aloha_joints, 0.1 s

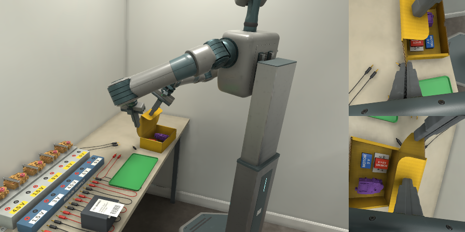R joints 59 1 -91 102 31 -86 -17, 522 181 210, 44 22 -87, 78 39 49, 0. L joints 43 65 -70 112 75 -54 -21, 507 301 172, 15 -38 -91, -89 -45 4, 2. Torso joints 934. Base. Camera -668 1284 860, 62 -69 -38, -72 -69 7
[0.754, 1.126, -1.214, 1.948, 1.300, -0.950, -0.365, 0.01, 1.027, 0.018, -1.592, 1.778, 0.541, -1.496, -0.296, 0.00, 0.934, 0.000, 0.000, 0.000]

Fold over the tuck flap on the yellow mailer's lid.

[0.752, 1.125, -1.214, 1.942, 1.305, -0.945, -0.366, 0.00, 1.090, -0.004, -1.535, 1.754, 0.708, -1.550, -0.337, 0.00, 0.934, 0.000, 0.000, 0.000]
